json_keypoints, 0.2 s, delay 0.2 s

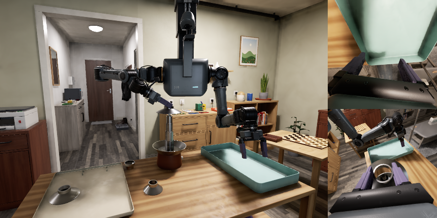R 345 -140 359, -7 85 -53, 100 9 0, 53. L 508 274 122, 30 6 -95, -2 100 5, 94. Base. Camera 1298 -196 473, -99 3 -14, 3 100 0
{"right": {"points": [354.0, -241.9, 422.3, 308.6, -143.6, 358.9, 381.5, -137.0, 359.2]}, "left": {"points": [471.9, 267.8, 236.5, 507.5, 331.4, 125.4, 509.4, 217.6, 119.3]}, "base": [0.0, 0.0, 0.000]}

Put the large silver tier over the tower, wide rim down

{"right": {"points": [350.7, -237.7, 409.3, 311.0, -139.3, 345.6, 371.0, -133.4, 345.8]}, "left": {"points": [472.0, 267.5, 236.5, 507.7, 331.1, 125.5, 509.6, 217.2, 119.4]}}
